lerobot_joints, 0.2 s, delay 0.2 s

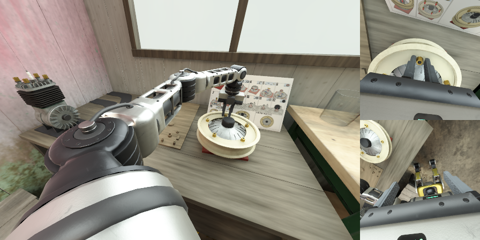R joints 163 -9 -133 53 -7 108 -135, 340 25 488, 0 0 -100, 0 -100 0, 110. L joints 90 42 -88 42 89 -91 41, 575 423 112, 0 0 -100, 65 -76 0, 21. Torso joints 359. Base. Head 60 35. Camera 85 76 450, 42 71 -57, 86 -51 0
{"right_j1.pos": 162.8, "right_j2.pos": -8.8, "right_j3.pos": -133.1, "right_j4.pos": 53.4, "right_j5.pos": -7.0, "right_j6.pos": 108.3, "right_j7.pos": -135.1, "right_grip.pos": 100, "left_j1.pos": 90.3, "left_j2.pos": 41.6, "left_j3.pos": -88.4, "left_j4.pos": 42.0, "left_j5.pos": 88.8, "left_j6.pos": -91.1, "left_j7.pos": 40.8, "left_grip.pos": 19, "t1.pos": 359.0, "forward.pos": 0.0, "left.pos": 0.0, "turn_left.pos": 0.0, "pan.pos": 59.6, "tilt.pos": 34.5}

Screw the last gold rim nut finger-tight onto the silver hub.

{"right_j1.pos": 162.8, "right_j2.pos": -8.8, "right_j3.pos": -133.1, "right_j4.pos": 53.4, "right_j5.pos": -7.0, "right_j6.pos": 108.2, "right_j7.pos": -135.1, "right_grip.pos": 100, "left_j1.pos": 89.4, "left_j2.pos": 41.5, "left_j3.pos": -86.0, "left_j4.pos": 41.7, "left_j5.pos": 87.2, "left_j6.pos": -92.0, "left_j7.pos": 75.9, "left_grip.pos": 19, "t1.pos": 359.1, "forward.pos": 0.0, "left.pos": 0.0, "turn_left.pos": 0.0, "pan.pos": 59.5, "tilt.pos": 34.5}
